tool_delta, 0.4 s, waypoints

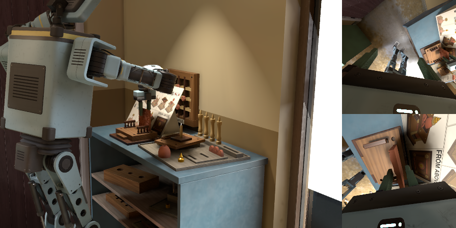R -136 480 2275, 0 100 1, 85 0 53, 33. L -548 188 2415, 0 100 0, 99 0 -17, 110. Base. Camera 610, 0 21 98, 100 0 0

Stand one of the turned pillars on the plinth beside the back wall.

R493500450500500501510 L500500501500501501500 B500500500
